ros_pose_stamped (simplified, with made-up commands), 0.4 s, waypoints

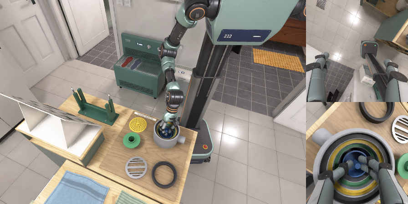R 356 -333 85, 30 -12 -95, 33 -92 22, 13, tips 0 -17 146, 12 11 146, -12 15 146. L 314 326 536, 0 0 -100, 0 -100 0, 126, tips 0 75 145, 12 -74 147, -12 -74 147. Camera 845 -447 915, -65 3 -76, 2 100 2
right_pose: {position: {x: 0.3560, y: -0.3335, z: 0.0846}, orientation: {x: 0.970, y: 0.181, z: 0.141, w: 0.086}}
right_gripper: {position: 0.0135}
right_thumb: {thumb_x: 0.0000, thumb_y: -0.0173, thumb_z: 0.1456}
right_index: {index_x: 0.0115, index_y: 0.0112, index_z: 0.1460}
right_middle: {middle_x: -0.0115, middle_y: 0.0153, middle_z: 0.1464}
left_pose: {position: {x: 0.3142, y: 0.3265, z: 0.5359}, orientation: {x: 1.000, y: 0.000, z: -0.001, w: 0.000}}
left_gripper: {position: 0.1261}
left_thumb: {thumb_x: 0.0000, thumb_y: 0.0751, thumb_z: 0.1454}
left_index: {index_x: 0.0115, index_y: -0.0741, index_z: 0.1465}
left_middle: {middle_x: -0.0115, middle_y: -0.0741, middle_z: 0.1465}

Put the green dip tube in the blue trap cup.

right_pose: {position: {x: 0.3585, y: -0.3469, z: 0.1190}, orientation: {x: 0.975, y: 0.157, z: 0.136, w: 0.083}}
right_gripper: {position: 0.0146}
right_thumb: {thumb_x: 0.0000, thumb_y: -0.0170, thumb_z: 0.1455}
right_index: {index_x: 0.0115, index_y: 0.0144, index_z: 0.1465}
right_middle: {middle_x: -0.0115, middle_y: 0.0152, middle_z: 0.1467}
left_pose: {position: {x: 0.3141, y: 0.3267, z: 0.5358}, orientation: {x: 1.000, y: 0.000, z: -0.001, w: 0.000}}
